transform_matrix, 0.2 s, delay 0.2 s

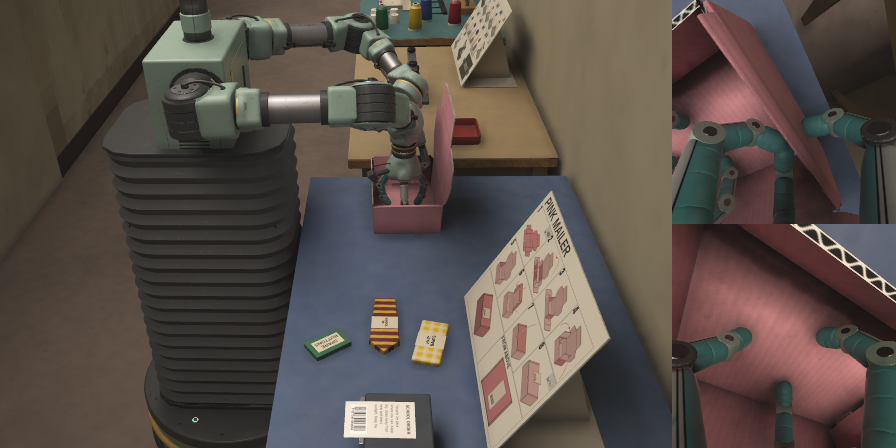R 479 33 15, 0 1 -100, -3 100 1, 68, tips 0 -42 144, 36 21 144, -36 21 144. L 495 160 41, 0 0 -100, -3 100 0, 11, tips 0 26 135, 6 -4 126, -7 -4 126. Base. Camera 433 -1546 980, -7 84 -54, 100 6 -4
right matrix: -1.000 -0.028 0.000 0.479 -0.028 1.000 0.011 0.033 -0.001 0.011 -1.000 0.015; gripper: 0.068; thumb: 0.000 -0.042 0.144; index: 0.036 0.021 0.144; middle: -0.036 0.021 0.144
left matrix: -1.000 -0.029 0.000 0.495 -0.029 1.000 0.001 0.160 0.000 0.001 -1.000 0.041; gripper: 0.011; thumb: 0.000 0.026 0.135; index: 0.006 -0.004 0.126; middle: -0.007 -0.004 0.126
base: 0.000 0.000 0.000

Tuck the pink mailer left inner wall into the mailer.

right matrix: -1.000 -0.030 0.000 0.479 -0.030 1.000 0.010 0.033 -0.001 0.010 -1.000 0.003; gripper: 0.074; thumb: 0.000 -0.041 0.145; index: 0.039 0.026 0.146; middle: -0.041 0.023 0.146
left matrix: -1.000 -0.028 -0.004 0.495 -0.028 1.000 0.001 0.170 0.004 0.001 -1.000 0.031; gripper: 0.004; thumb: 0.000 0.006 0.122; index: -0.012 0.006 0.116; middle: 0.012 0.006 0.115
